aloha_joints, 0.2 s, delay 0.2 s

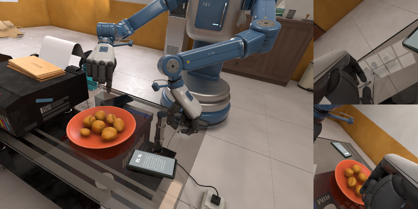R joints 43 39 -41 87 57 -47 -4, 890 -234 112, 23 14 -96, 82 50 28, 0, tips 29 63 114, 25 68 177, 9 62 106, -14 57 94, -31 55 85. L joints 73 9 -92 54 60 -97 140, 851 104 1, 1 -14 -99, 3 -99 14, 4, tips 24 -48 155, 25 -86 157, 9 -62 106, -14 -57 93, -30 -55 84. Torso joints 22. Camera 1420 232 474, -78 -33 -53, -44 89 9
[1.267, 0.164, -1.612, 0.946, 1.043, -1.697, 2.435, 0.03, 0.024, -0.048, 0.155, 0.025, -0.086, 0.157, 0.009, -0.062, 0.106, -0.014, -0.057, 0.093, -0.030, -0.055, 0.084, 0.753, 0.680, -0.718, 1.511, 0.989, -0.821, -0.063, 0.00, 0.029, 0.063, 0.114, 0.025, 0.068, 0.177, 0.009, 0.062, 0.106, -0.014, 0.057, 0.094, -0.031, 0.055, 0.085, 0.022]

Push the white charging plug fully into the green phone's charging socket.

[1.268, 0.184, -1.611, 0.975, 1.050, -1.680, 2.413, 0.03, 0.024, -0.048, 0.155, 0.025, -0.086, 0.158, 0.009, -0.062, 0.106, -0.014, -0.057, 0.093, -0.030, -0.056, 0.084, 0.753, 0.680, -0.718, 1.510, 0.989, -0.822, -0.063, 0.00, 0.029, 0.063, 0.114, 0.024, 0.067, 0.176, 0.009, 0.062, 0.106, -0.014, 0.057, 0.094, -0.031, 0.055, 0.085, 0.022]
